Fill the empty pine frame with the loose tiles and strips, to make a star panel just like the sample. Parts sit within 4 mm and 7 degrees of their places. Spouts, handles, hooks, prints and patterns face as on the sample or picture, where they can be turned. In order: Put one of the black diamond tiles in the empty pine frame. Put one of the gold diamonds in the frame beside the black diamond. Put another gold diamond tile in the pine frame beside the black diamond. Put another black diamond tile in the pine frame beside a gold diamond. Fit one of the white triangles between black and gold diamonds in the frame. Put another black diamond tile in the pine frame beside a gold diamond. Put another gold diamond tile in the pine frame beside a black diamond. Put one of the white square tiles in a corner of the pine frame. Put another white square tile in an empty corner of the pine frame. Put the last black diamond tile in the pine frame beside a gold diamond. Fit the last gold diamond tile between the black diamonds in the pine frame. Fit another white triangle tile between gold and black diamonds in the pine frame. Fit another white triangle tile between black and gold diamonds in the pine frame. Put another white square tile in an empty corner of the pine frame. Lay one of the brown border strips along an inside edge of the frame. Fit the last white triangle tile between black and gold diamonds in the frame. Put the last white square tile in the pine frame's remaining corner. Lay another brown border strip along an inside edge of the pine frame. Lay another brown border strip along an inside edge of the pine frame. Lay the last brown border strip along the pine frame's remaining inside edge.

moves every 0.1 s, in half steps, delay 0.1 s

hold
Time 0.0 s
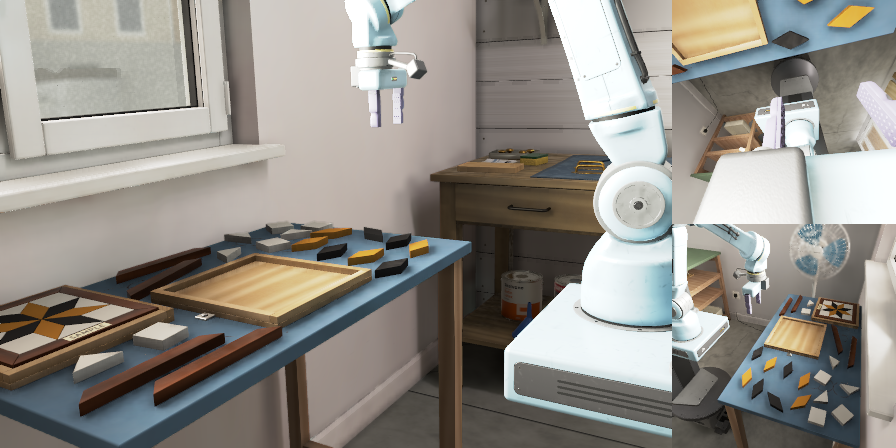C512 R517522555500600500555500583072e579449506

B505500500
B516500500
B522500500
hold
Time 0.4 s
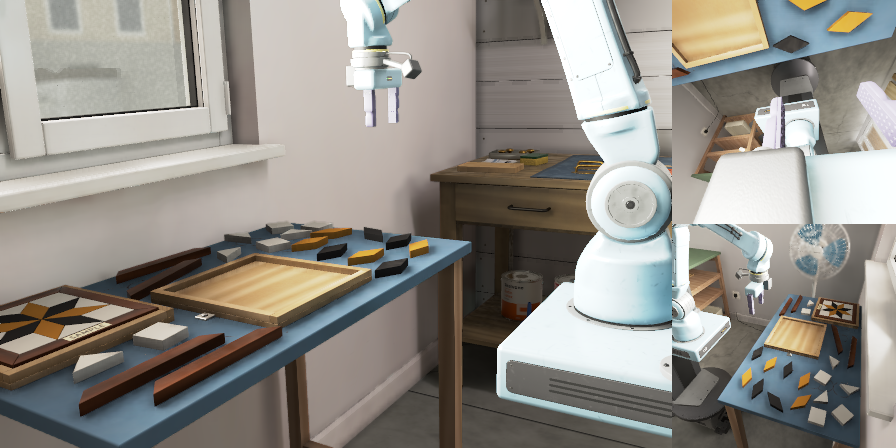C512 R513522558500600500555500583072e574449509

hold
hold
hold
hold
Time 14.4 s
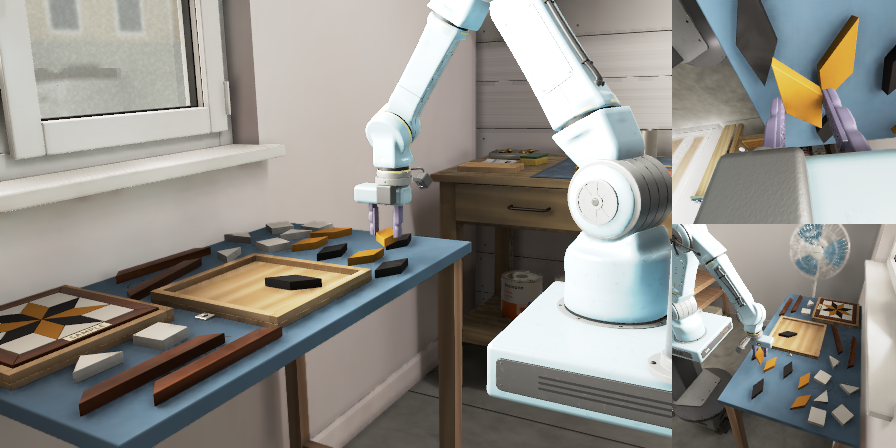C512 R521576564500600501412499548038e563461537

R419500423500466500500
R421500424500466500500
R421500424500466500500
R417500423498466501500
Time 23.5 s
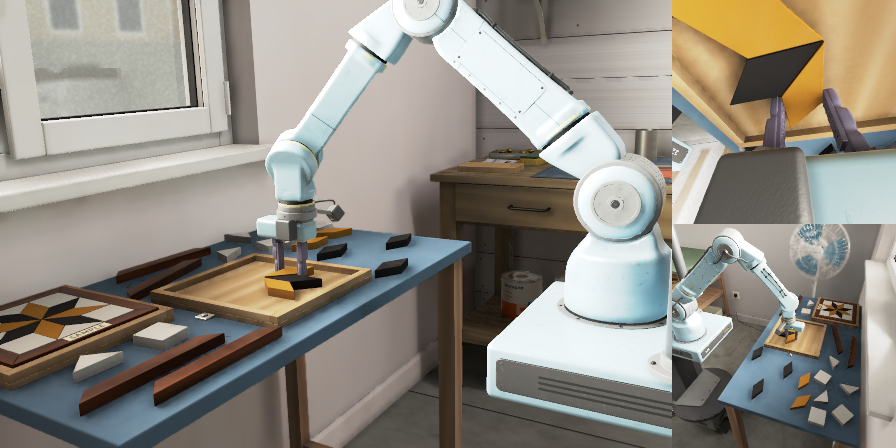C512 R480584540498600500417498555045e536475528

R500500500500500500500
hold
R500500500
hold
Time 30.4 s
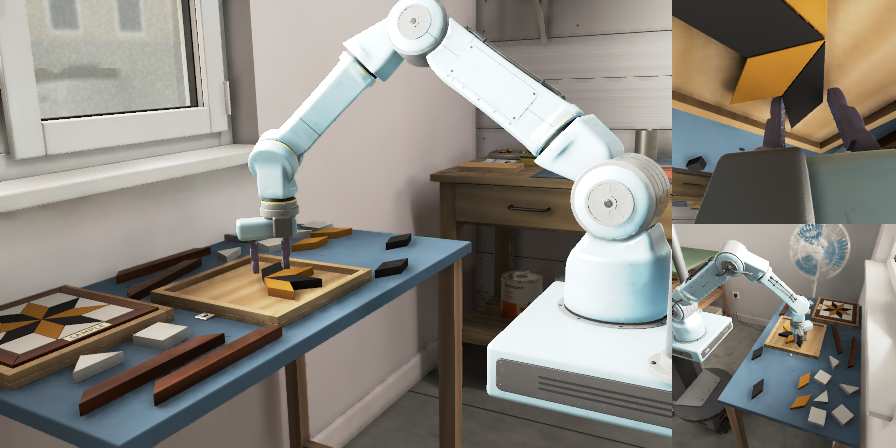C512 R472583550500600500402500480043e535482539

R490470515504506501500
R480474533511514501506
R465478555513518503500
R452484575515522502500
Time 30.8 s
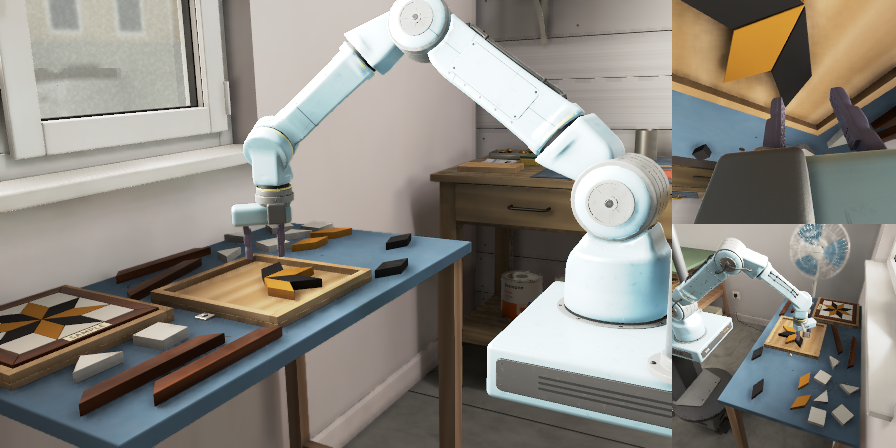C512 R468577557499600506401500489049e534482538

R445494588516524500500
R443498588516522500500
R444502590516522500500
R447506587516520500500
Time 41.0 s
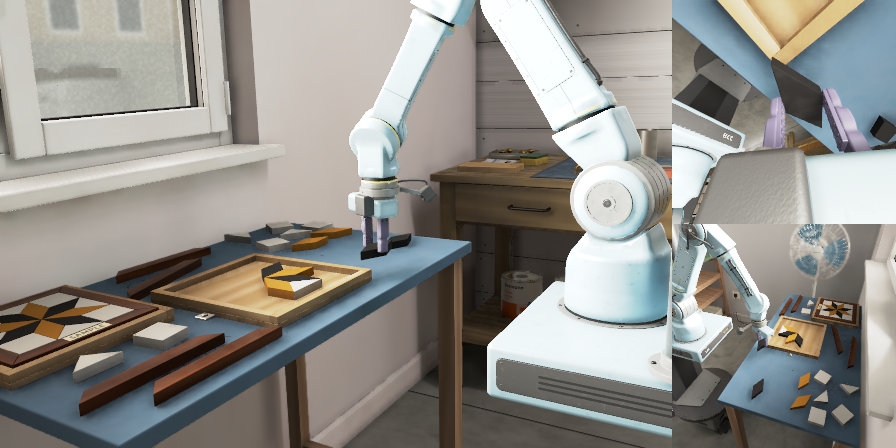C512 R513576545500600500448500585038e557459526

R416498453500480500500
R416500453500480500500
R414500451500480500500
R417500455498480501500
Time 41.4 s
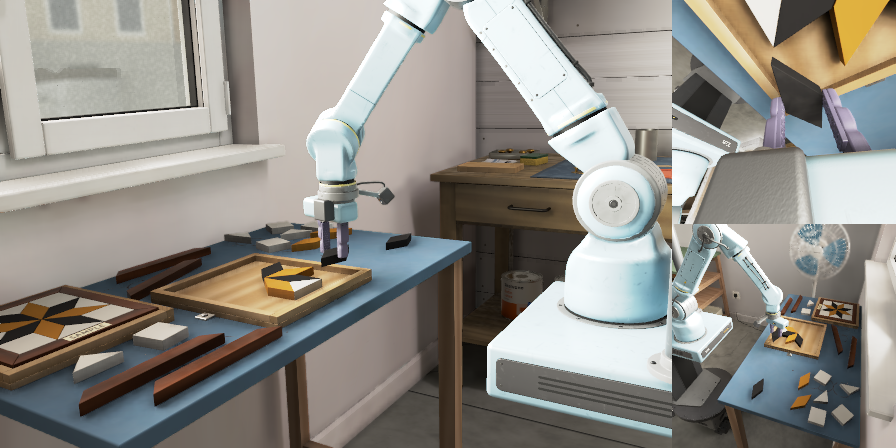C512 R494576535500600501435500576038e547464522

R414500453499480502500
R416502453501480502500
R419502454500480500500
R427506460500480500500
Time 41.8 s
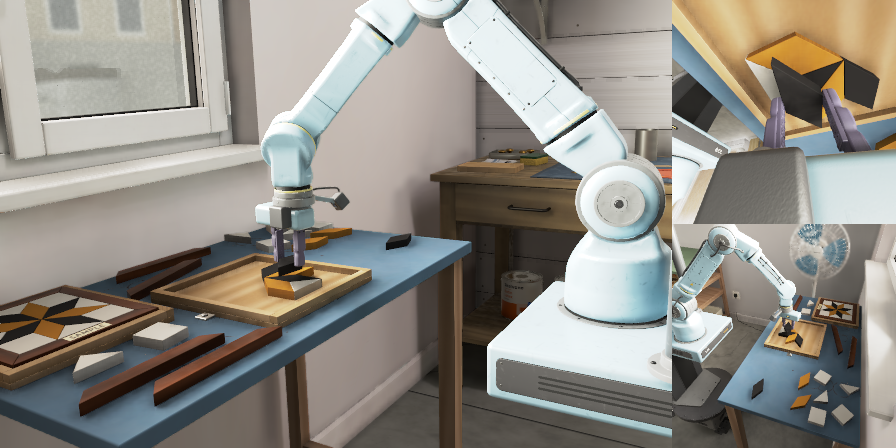C512 R475576524500600500424500565038e536471519

R439510467500480500500
R456512477500486500500
R475510486500492500500
R490504494
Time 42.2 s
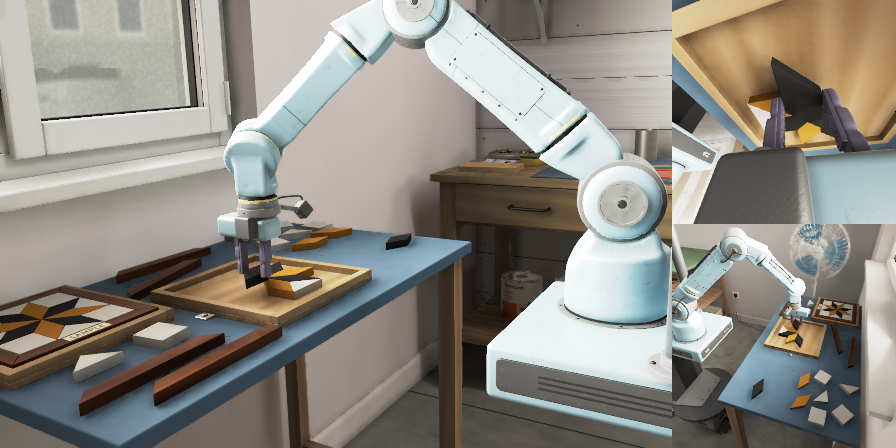C512 R465578519500600500417500556038e530477518

R498502499501498502500
hold
hold
hold
R501512502499500502500
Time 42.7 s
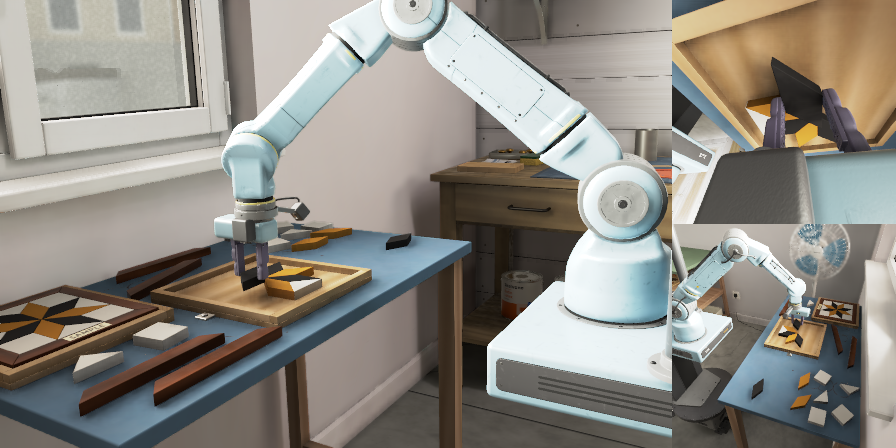C512 R465578519499600500417499556038e529477518

R501524504
R503526503501498502500
R504522501
R504514501
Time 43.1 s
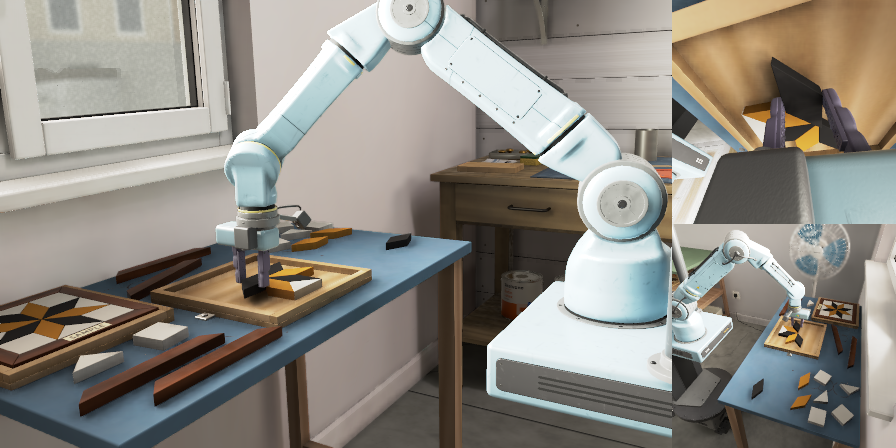C512 R466583519498600500416498555038e528479519

R502508499500500500510
R500504500500500500505
hold
hold
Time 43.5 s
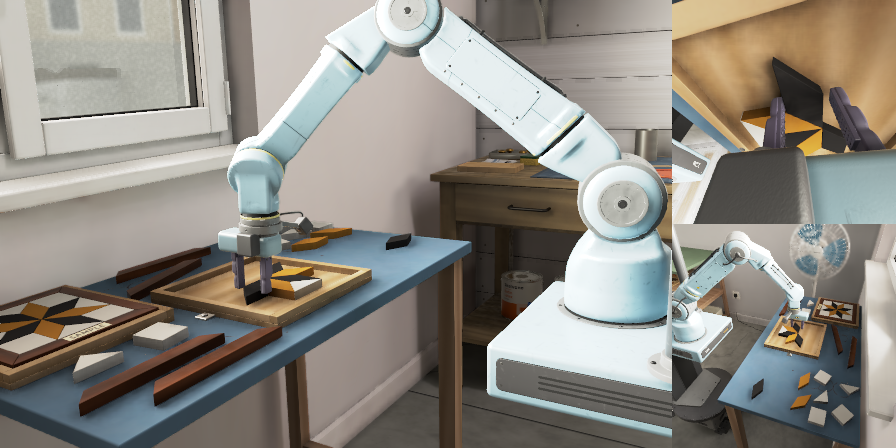C512 R466585519498600500416498555043e528479519

hold
hold
R500484500
R501470504
R507468519500502500500
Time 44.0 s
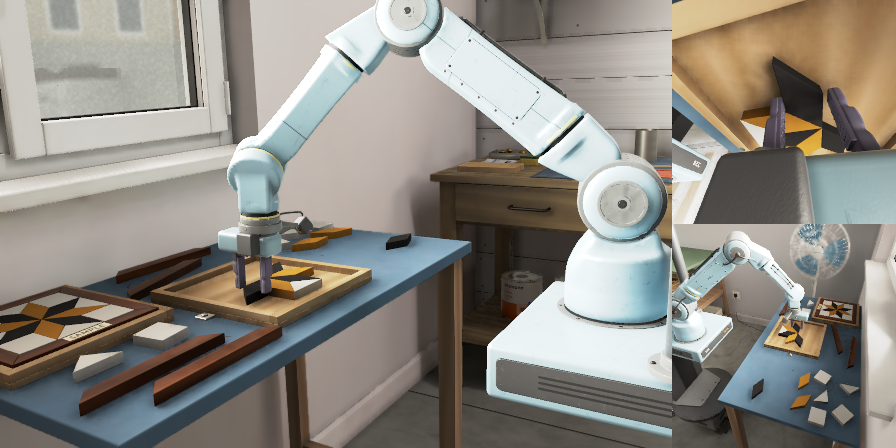C512 R466582519498600500416498555043e529478519

R513476538500506500506
R520482565500506500500
R524486587499506498500
R528492600499508498500
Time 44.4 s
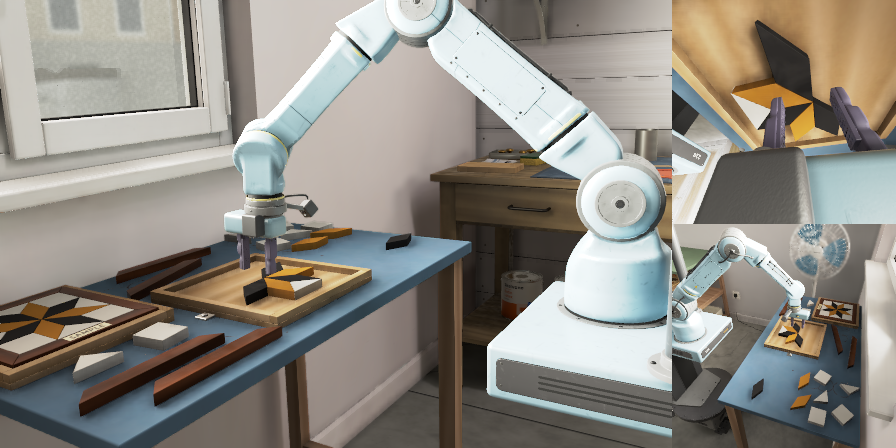C512 R469577530498600501418498558049e534475525

R530500602500508500500
R533502605500506500500
R531500604500506500500
R528500602500508500500
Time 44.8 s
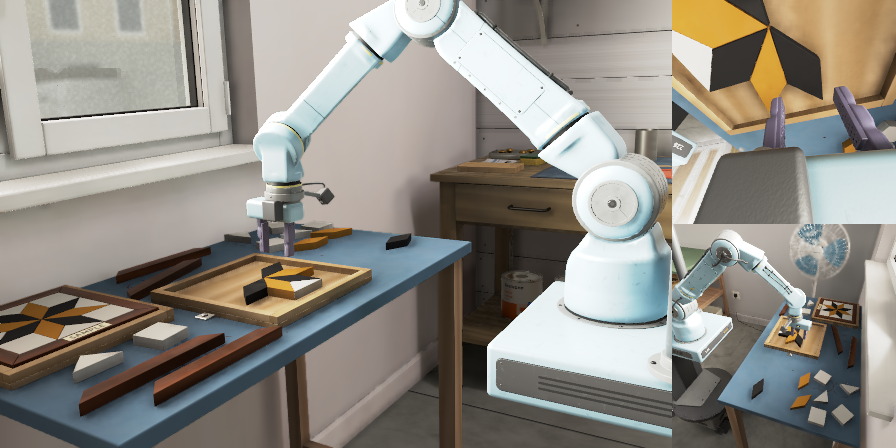C512 R476577553499600500422499562049e539476536

R529500606500508500500
R531500604500506500500
R531500604500506500500
R531500605502508499500
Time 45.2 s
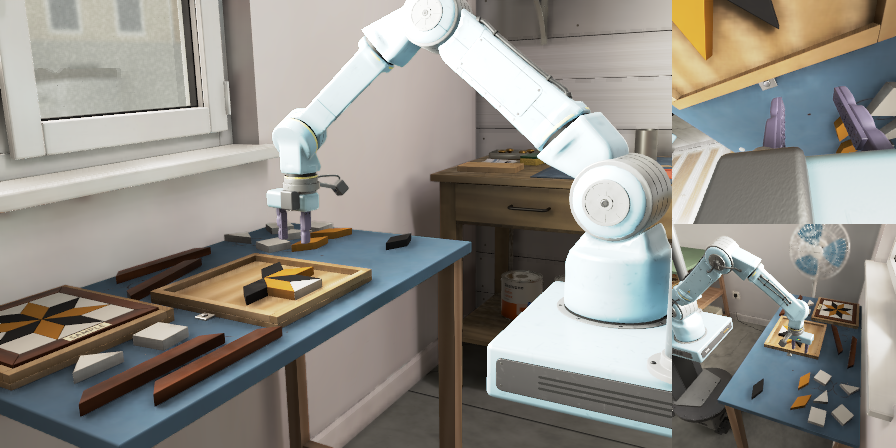C512 R483577578499600500425499567049e544480547

R531502604501508498500
R530500602499506498500
R531500604500506500500
R532502607500506500500
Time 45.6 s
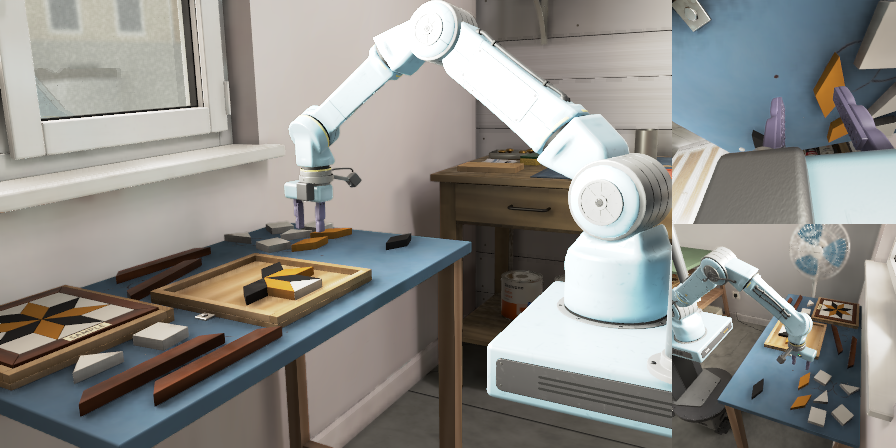C512 R489577598500600500429500570049e547487558

R528506602500508500500
R525512591500508500500
R523516577500506500500
R516518552502504499500
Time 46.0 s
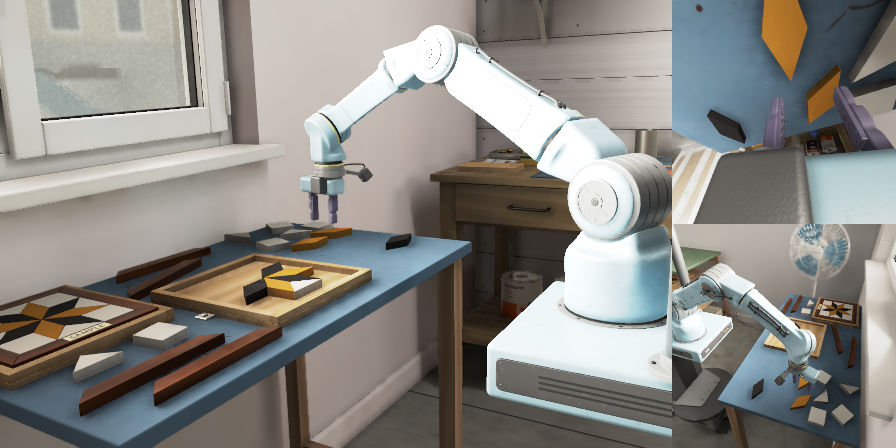C512 R496579621500600500433500574049e549497568

R508518529502504499500
R504510513
hold
hold
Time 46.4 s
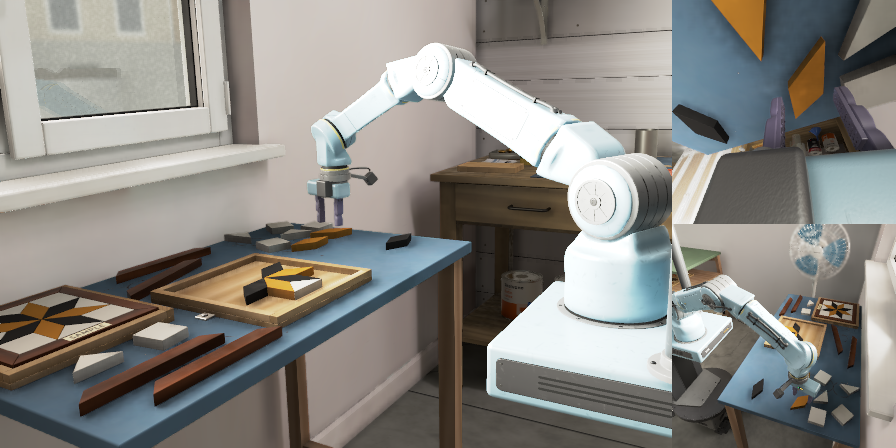C512 R497581625500600501434500575049e549500570

hold
hold
R500512500
R501522502
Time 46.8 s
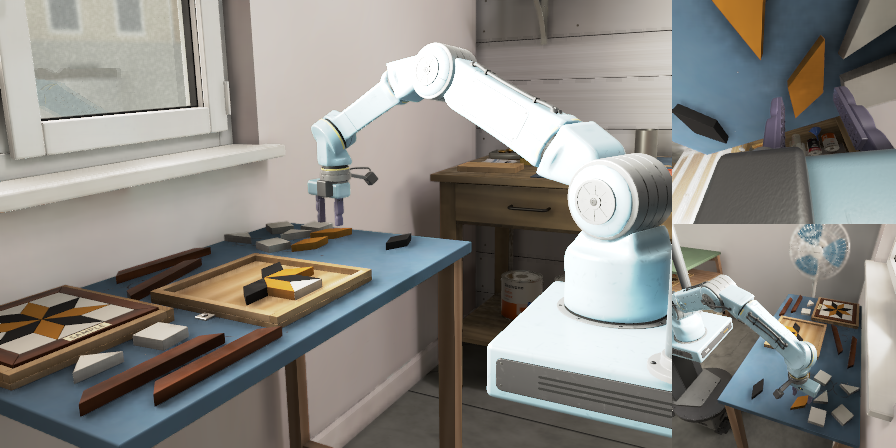C512 R497582625500600501434499575049e549501570

R499526502
R499520502500498500487
R497512503
R497504505
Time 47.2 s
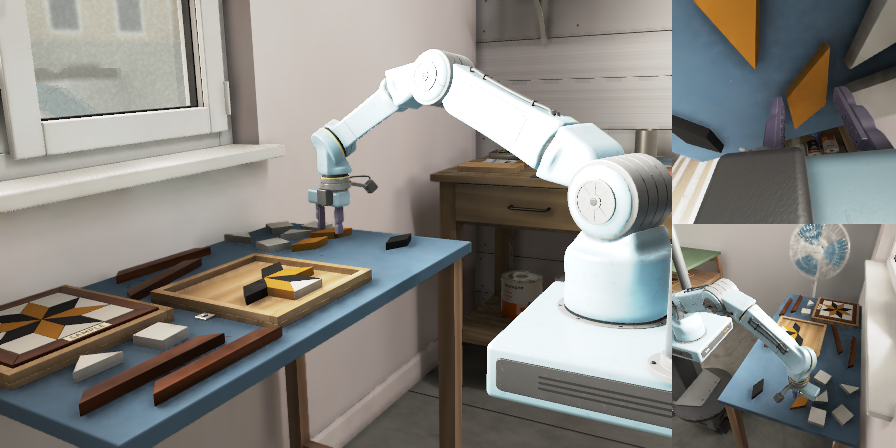C512 R497586626500600501434500575043e548504571

hold
R498500501500502500495
hold
R500500500
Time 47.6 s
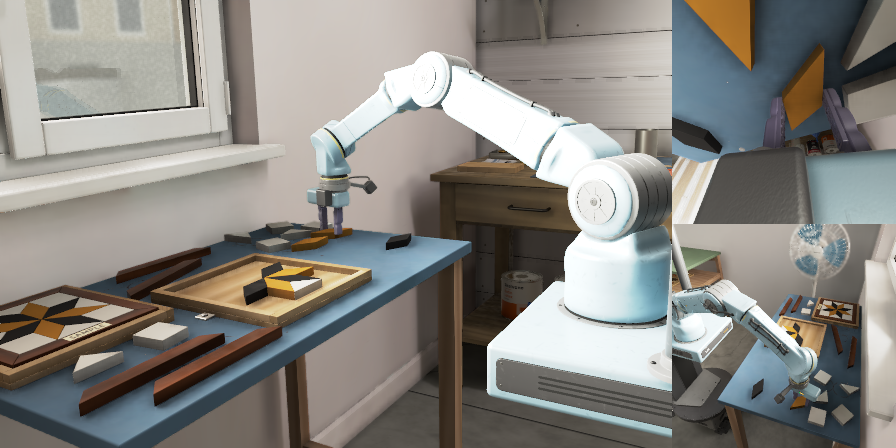C512 R497586626500600501434500575038e548504571

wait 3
R500492500
R500480500
R500468500
R499462496
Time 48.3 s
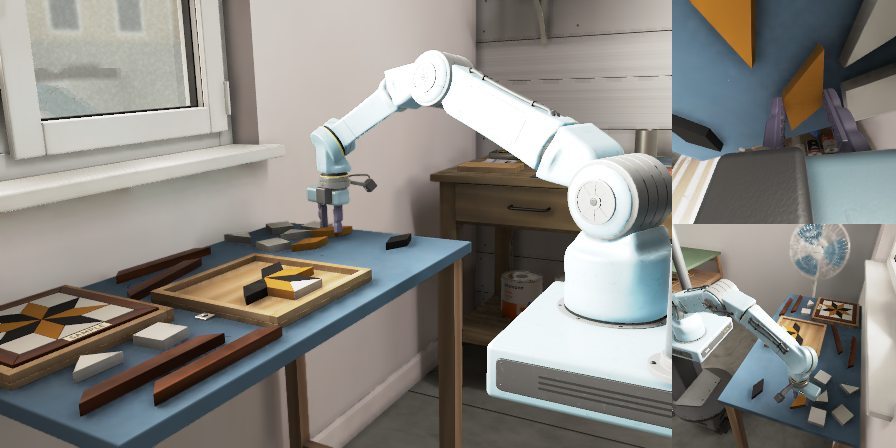C512 R497584626500600501434500575038e548502570

R491466482500510500500
R482472464498522501500
R468480438500530500500
R461486419500536500500
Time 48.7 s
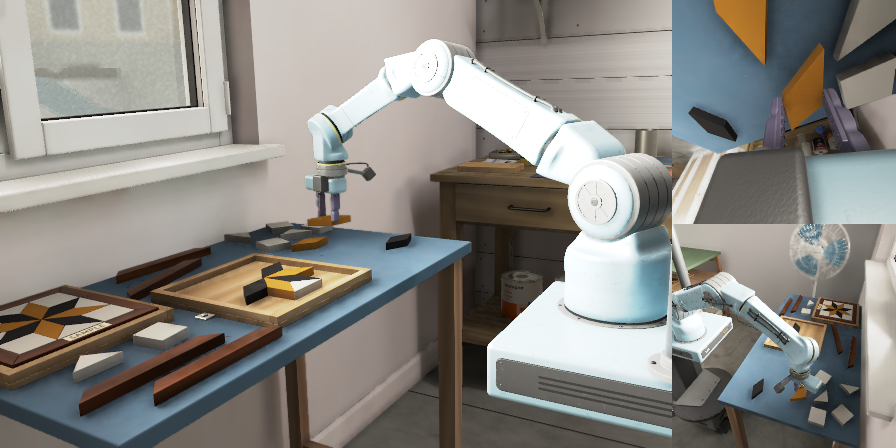C512 R493576619500600500446500584038e547496565

R454494409500538500500
R454498407499538498500
R453500405499538498500
R453500405500538500500e464476437
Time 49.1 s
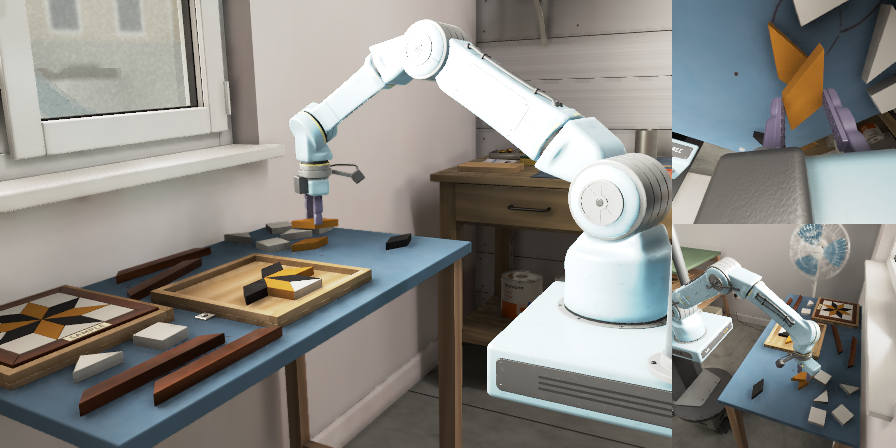C512 R484576601500600501468500595038e540489553

R454500407500538500500e464480437
R454500407498536501500e467486441
R454500407498538501500e467490441
R451500406500538500500e469492440
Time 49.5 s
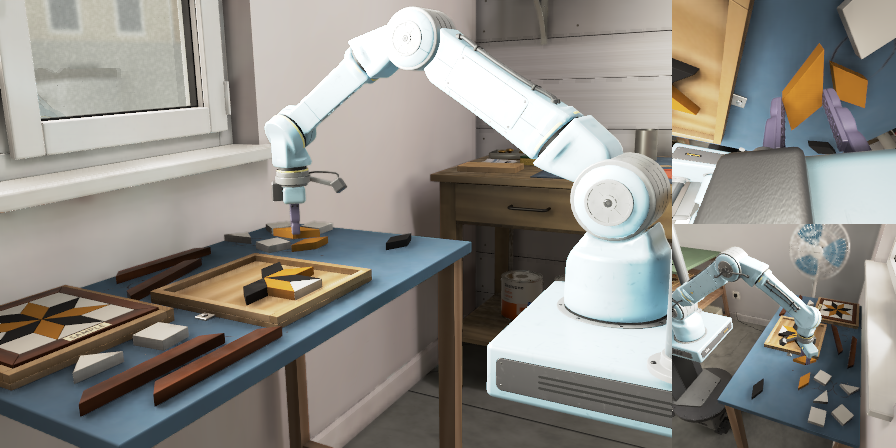C512 R474576580500600500497500600038e532485539

R454500409499536498500
R455500411499538498500
R453502411500538500500
R452504409500538500500
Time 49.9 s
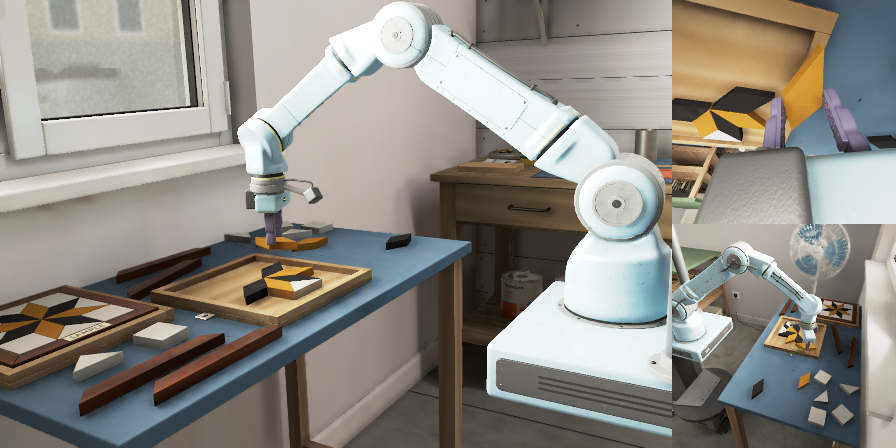C512 R462576558500600500529500596038e526485526

R459506420500538500500
R465510433500536500500
R475512455500528500500
R485510475500518500500
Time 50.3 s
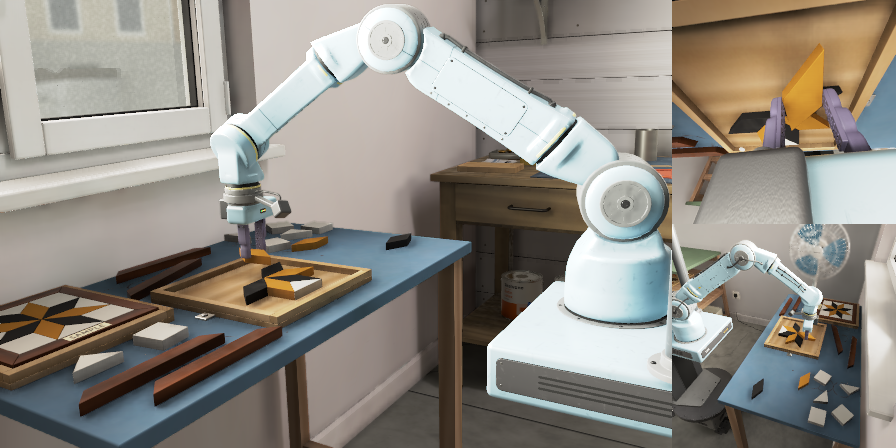C512 R455577544500600500551500586038e520487516

R493504489500508500500
R497502497500502500500
hold
hold
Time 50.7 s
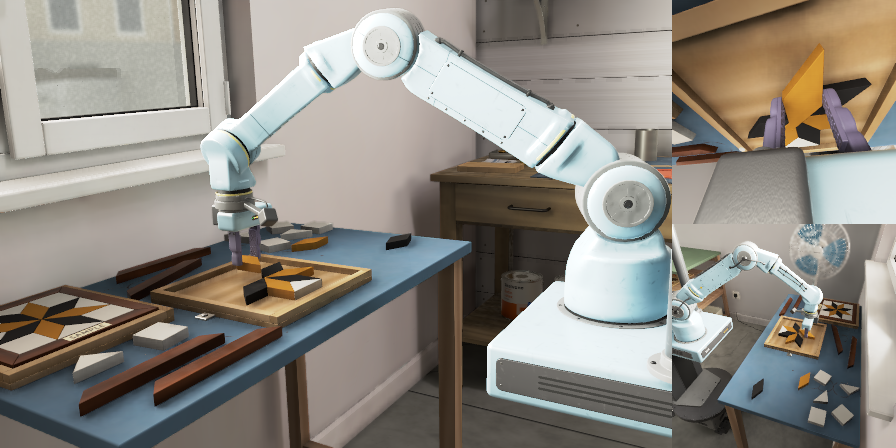C512 R454578542500600501556500583038e520488515

hold
R502510501
R502520501
R502524499
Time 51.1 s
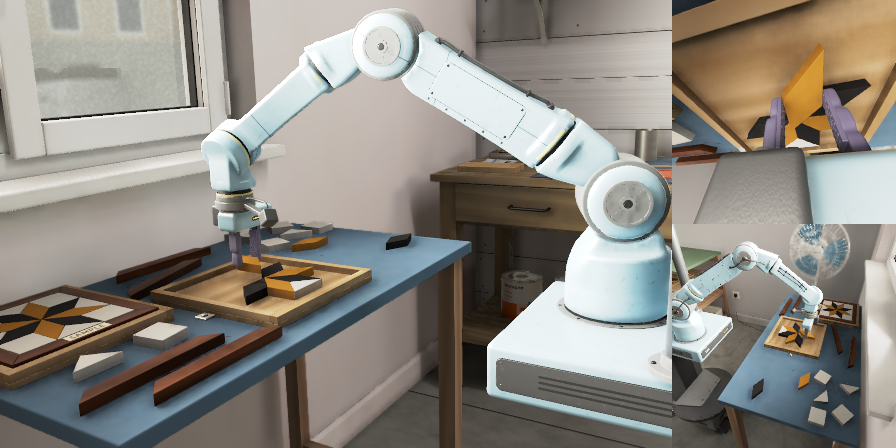C512 R454580542500600501556500583038e519489516

R501522498
R502516499
R502510499500500500510
R502504499500500500505
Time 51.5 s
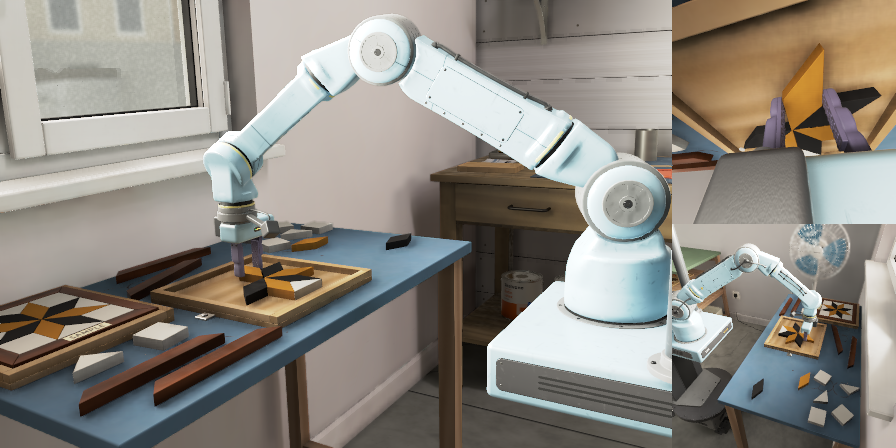C512 R454584542500600501556500583038e518490516

hold
hold
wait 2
R500486500
R499472504500502500500
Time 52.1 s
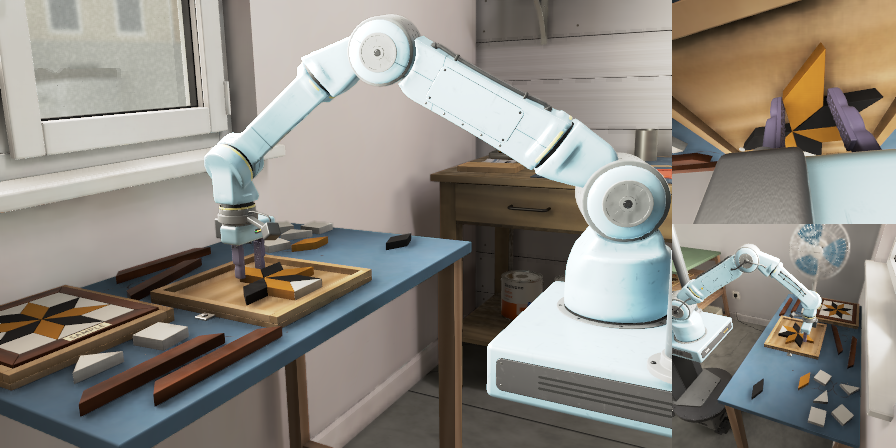C512 R454584542500600500556500583043e519490516

R499468519501506502500
R499474542503510503522
R501480570504512505500
R502486589504514507500
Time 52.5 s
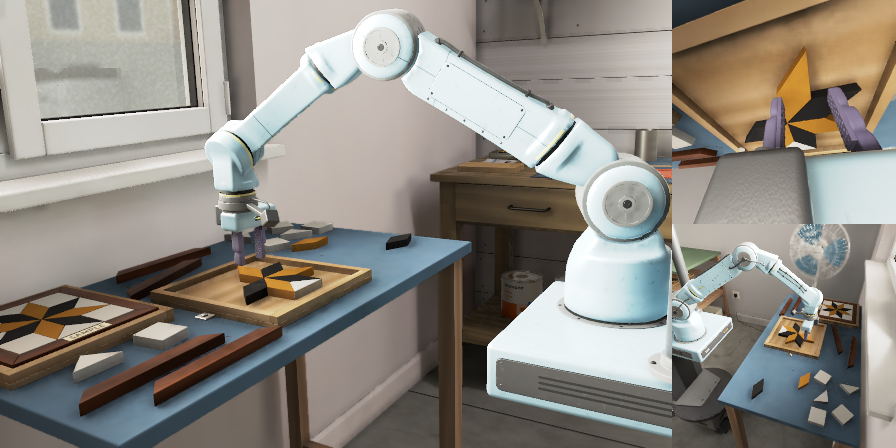C512 R454578548498600502560499580052e520488519

R502492605506516507500
R500496606505516505500
R501500610505516505500
R504502611506516507500
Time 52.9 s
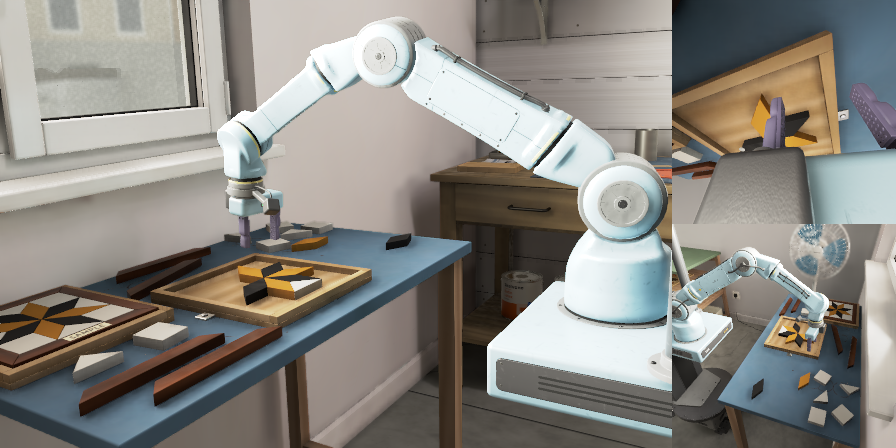C512 R455576571495600506569499573065e521494530

R503504607506514507500
R503508607505516505500
R501512595505516505500
R502516581505514505500
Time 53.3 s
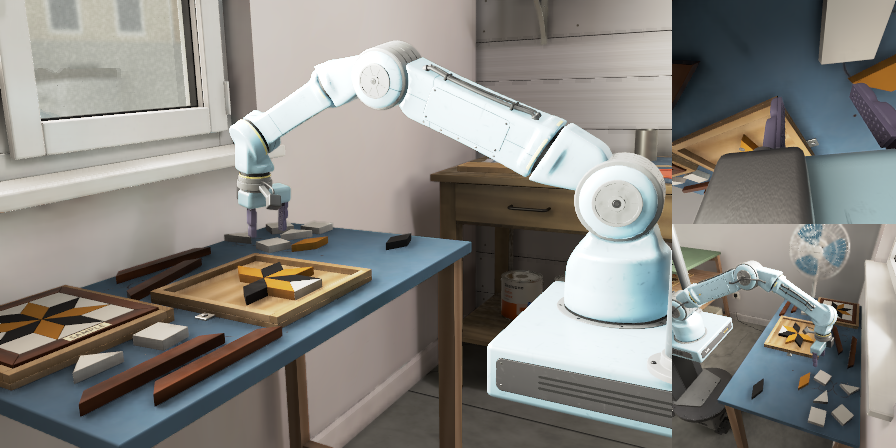C512 R455577594492599511577499564065e521504542

R501516556505512505500
R499516534503508503500
R498508515
hold
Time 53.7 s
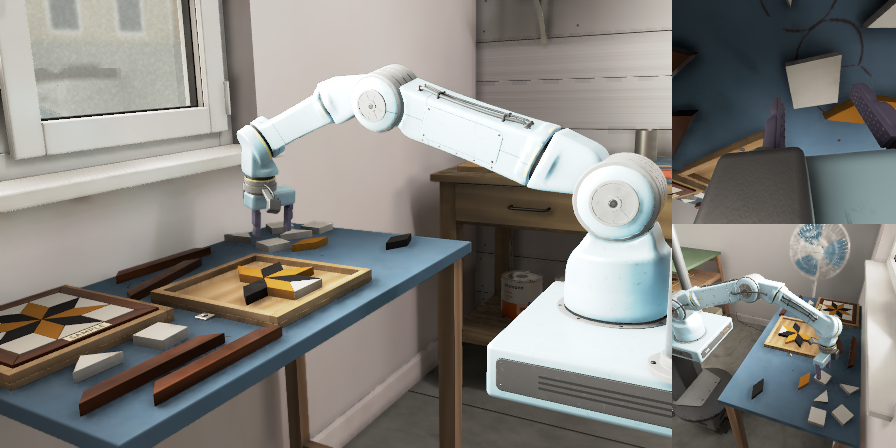C512 R455581605490598514581500558065e520511546

hold
hold
hold
R500512500
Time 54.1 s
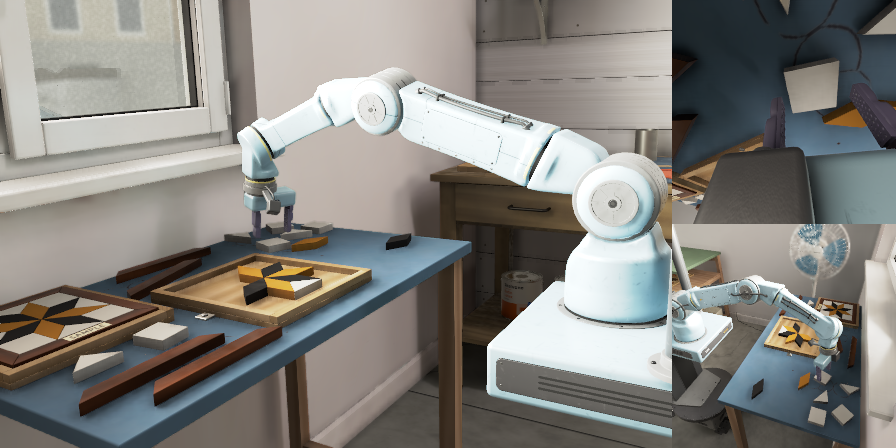C512 R455581605490598514581500558065e520511546

R502522499502500499500
R502524501
R502516501500500500487
R505510503
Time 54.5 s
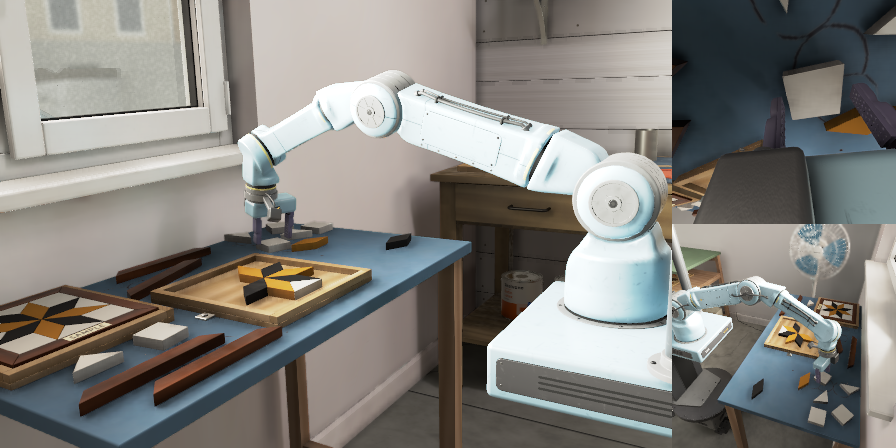C512 R456585605490598515581499558061e520512547

R505504503
hold
R500500500500500500496
R500500500500500500496
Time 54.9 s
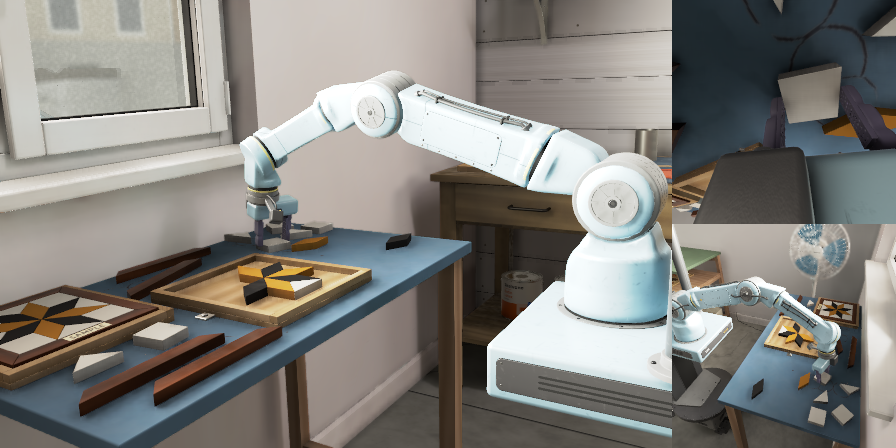C512 R456586606490598515581499558055e520512547

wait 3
R500490500
R500480500
R500468500
R499462496
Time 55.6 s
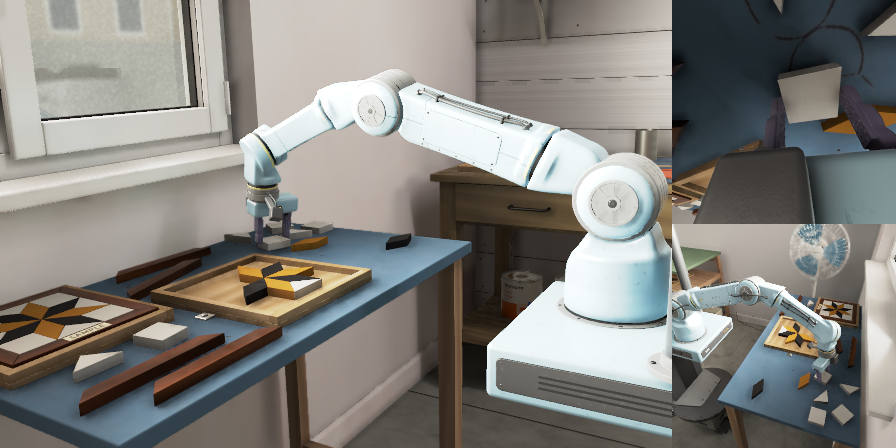C512 R456583606490598515582499558055e521510547

R500466479500494500500
R499476459500488500500
R497480430500486500500
R497486407500484500500
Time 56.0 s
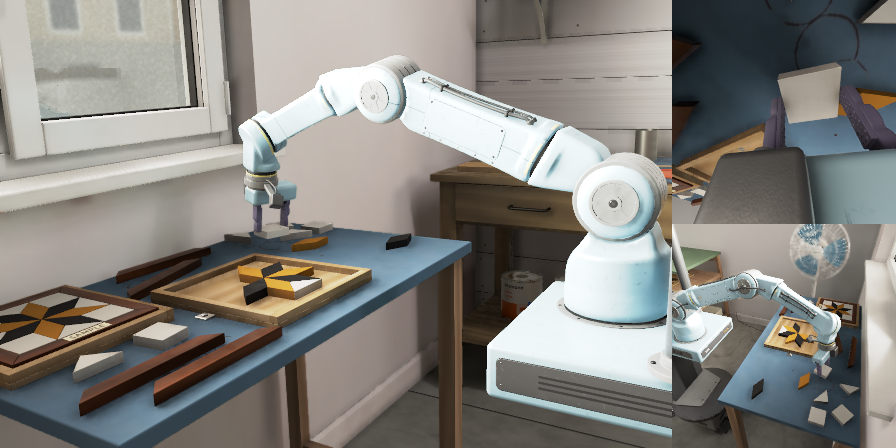C512 R456576599489598514578499562055e522501541

R498492395500482500500
R499498392500480500500
R499502390499480498500
R497504393499482498500
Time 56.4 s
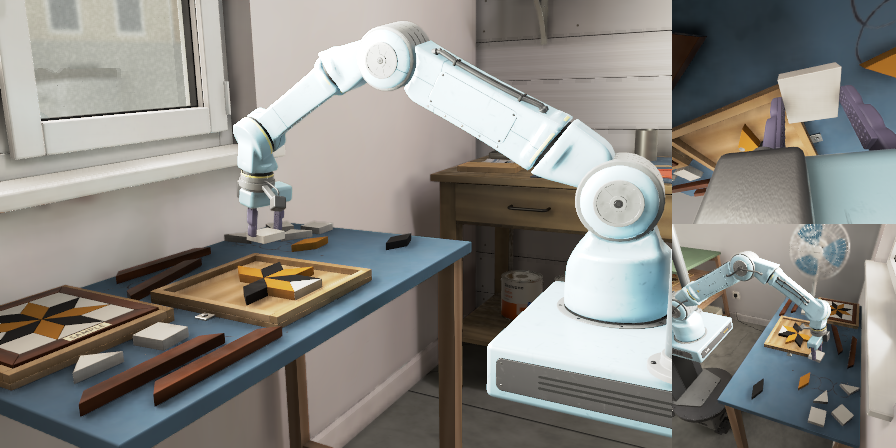C512 R456575573487598512567499574055e524488528

R498506403500482500500
R500508419500482500500
R499510444500486500500
R499510467500492500500
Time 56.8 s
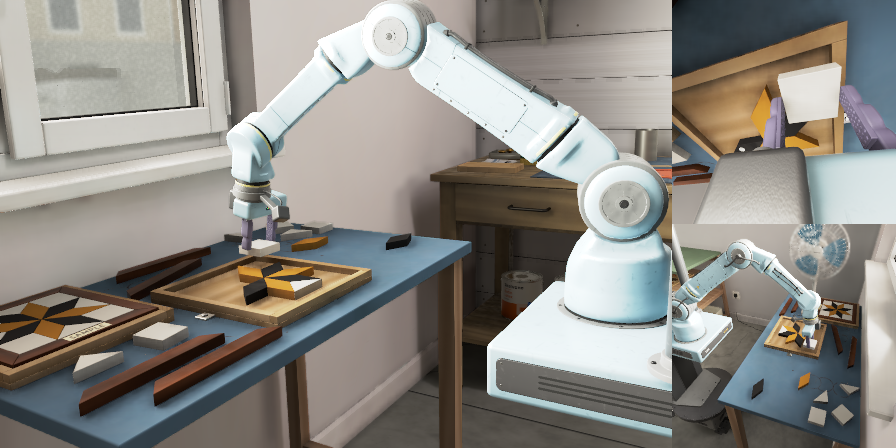C512 R456577557486598511558499581055e524483519

R500506485500496500500
hold
hold
hold
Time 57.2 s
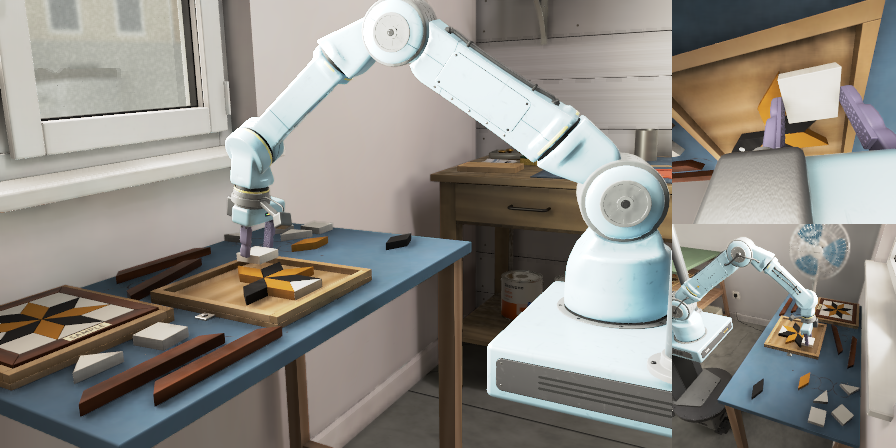C512 R455578554485598511556499583055e524483519

hold
R501510502
R502520501498500501500
R501522498
R500514494
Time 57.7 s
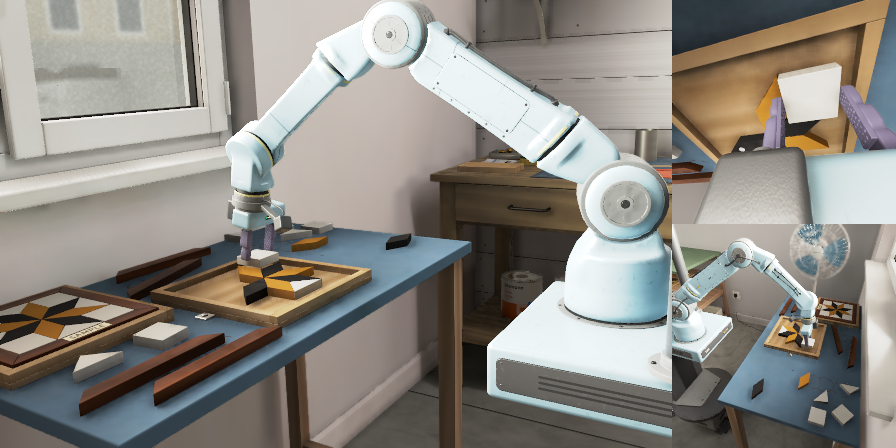C512 R456580554485598510556500583055e524485520

R500510492
R501508498500500500510
R500504500500500500505
hold
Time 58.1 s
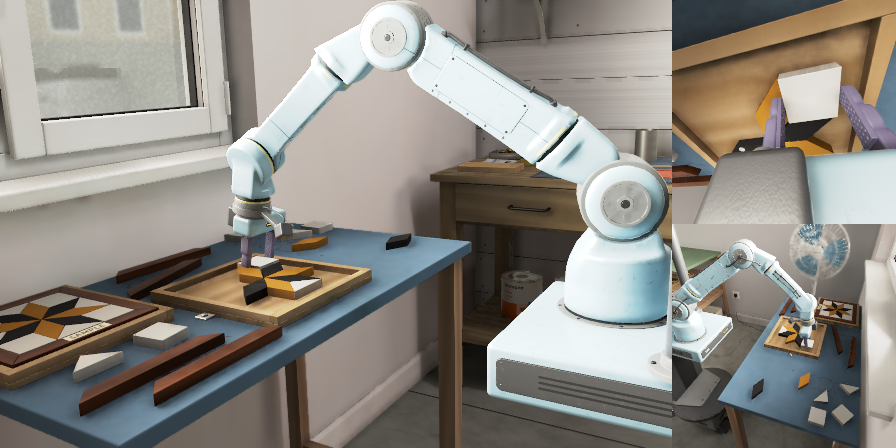C512 R456582553485598510556500583062e523485519

hold
hold
hold
R500492500
R501484504
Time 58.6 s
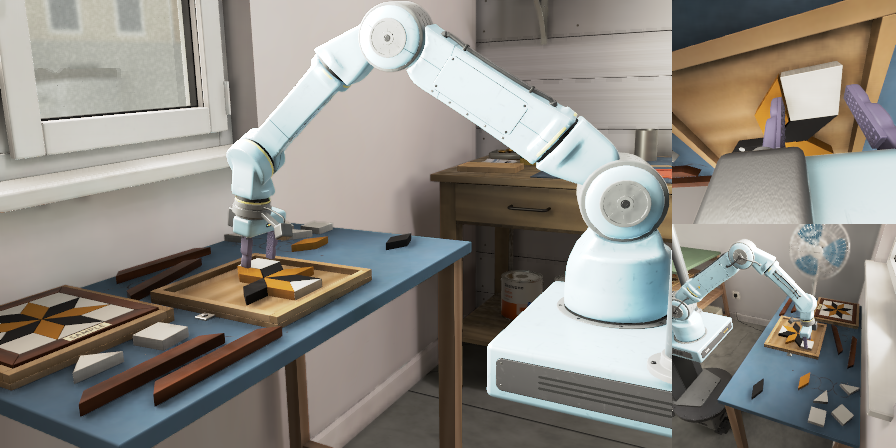C512 R456582553485598510556500583060e523485519

R505478517
R510476537500500500506
R517480562
R522486581
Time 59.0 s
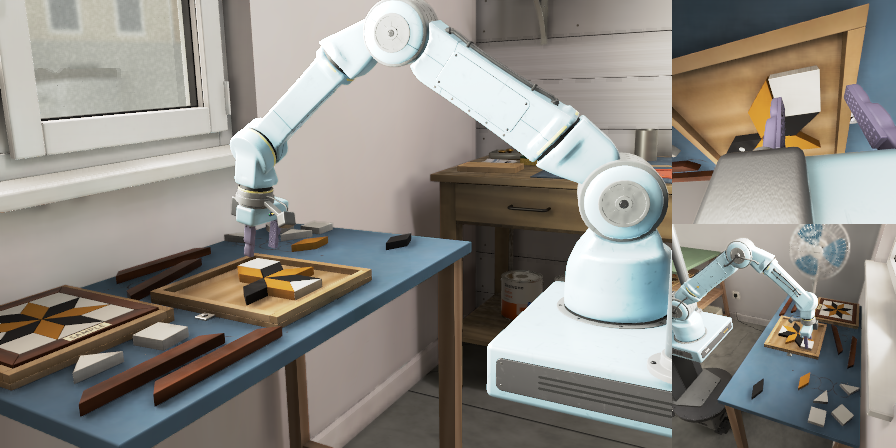C512 R458577561485598510556500583066e526483523

R526494593
R527498596
R527500598
R527500596
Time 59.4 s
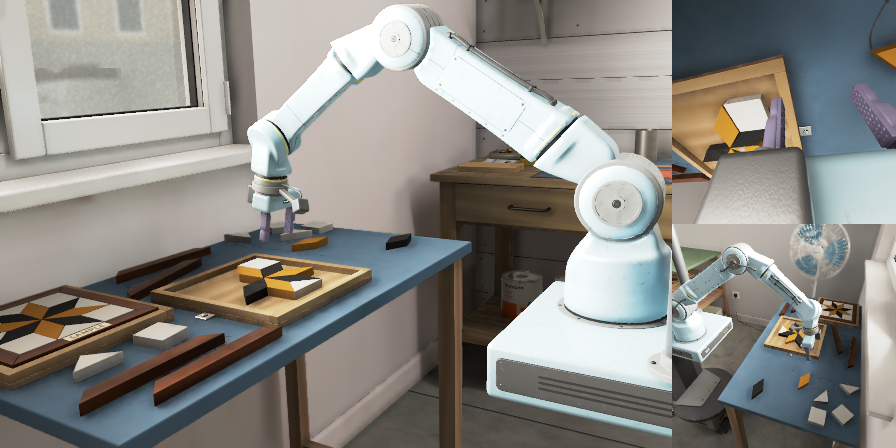C512 R464576581485598510556500583066e529486536

R527500598
R527500598
R527500598502502499500
R527500596
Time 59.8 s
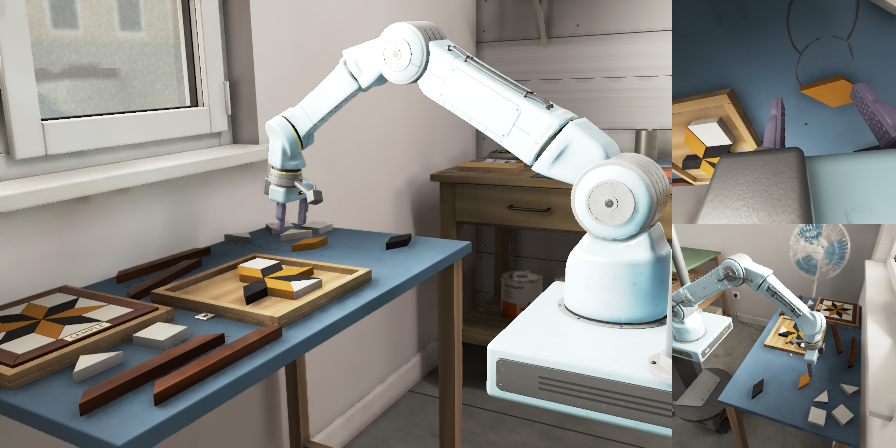C512 R469576603486598510556500583066e532493548

R527500598
R527502596
R526504594
R527506596
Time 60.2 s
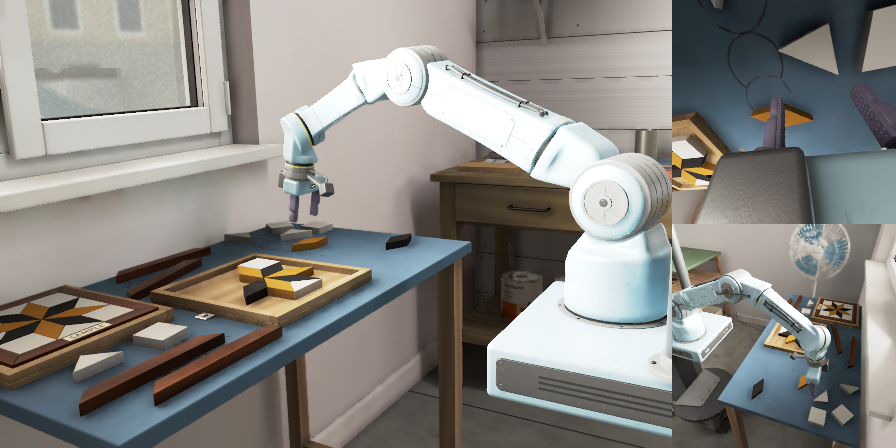C512 R475577624486598510556499583066e535504561

R524512587
R520516571
R514518550
R508516529
